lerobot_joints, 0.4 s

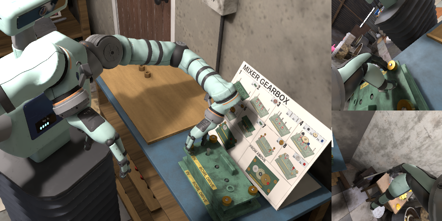R joints 126 70 -77 110 -118 107 -145, 434 -136 1311, 0 0 -100, 100 0 0, 81, tips 13 -10 103, 18 89 104, 3 90 105. L joints 25 67 -23 103 138 -102 -46, 374 303 934, 0 0 -100, 26 96 0, 38, tips 13 -13 104, 18 -64 105, 5 -65 105. Torso joints 295. Base. Camera 817 -455 1848, -46 60 -65, 80 60 0
{"right_j1.pos": 126.3, "right_j2.pos": 69.7, "right_j3.pos": -76.6, "right_j4.pos": 110.0, "right_j5.pos": -117.9, "right_j6.pos": 107.3, "right_j7.pos": -145.3, "right_grip.pos": 100, "right_thumb_x.pos": 12.6, "right_thumb_y.pos": -10.3, "right_thumb_z.pos": 103.3, "right_index_x.pos": 17.8, "right_index_y.pos": 89.0, "right_index_z.pos": 104.3, "right_middle_x.pos": 3.4, "right_middle_y.pos": 89.6, "right_middle_z.pos": 105.3, "left_j1.pos": 25.1, "left_j2.pos": 67.1, "left_j3.pos": -22.7, "left_j4.pos": 103.2, "left_j5.pos": 137.6, "left_j6.pos": -102.3, "left_j7.pos": -46.0, "left_grip.pos": 48, "left_thumb_x.pos": 13.1, "left_thumb_y.pos": -13.4, "left_thumb_z.pos": 104.2, "left_index_x.pos": 17.6, "left_index_y.pos": -64.0, "left_index_z.pos": 104.9, "left_middle_x.pos": 5.4, "left_middle_y.pos": -64.6, "left_middle_z.pos": 104.8, "t1.pos": 294.8, "forward.pos": 0.0, "left.pos": 0.0, "turn_left.pos": 0.0}

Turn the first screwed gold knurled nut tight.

{"right_j1.pos": 126.1, "right_j2.pos": 69.6, "right_j3.pos": -76.7, "right_j4.pos": 109.8, "right_j5.pos": -118.0, "right_j6.pos": 107.1, "right_j7.pos": -145.4, "right_grip.pos": 100, "right_thumb_x.pos": 12.6, "right_thumb_y.pos": -10.3, "right_thumb_z.pos": 103.3, "right_index_x.pos": 17.8, "right_index_y.pos": 89.0, "right_index_z.pos": 104.3, "right_middle_x.pos": 3.4, "right_middle_y.pos": 89.6, "right_middle_z.pos": 105.3, "left_j1.pos": 22.2, "left_j2.pos": 68.4, "left_j3.pos": -21.6, "left_j4.pos": 107.2, "left_j5.pos": 136.9, "left_j6.pos": -100.5, "left_j7.pos": -45.5, "left_grip.pos": 48, "left_thumb_x.pos": 13.0, "left_thumb_y.pos": -13.5, "left_thumb_z.pos": 104.2, "left_index_x.pos": 21.9, "left_index_y.pos": -65.2, "left_index_z.pos": 105.7, "left_middle_x.pos": 5.3, "left_middle_y.pos": -64.4, "left_middle_z.pos": 104.6, "t1.pos": 294.8, "forward.pos": -0.2, "left.pos": 0.0, "turn_left.pos": 0.0}
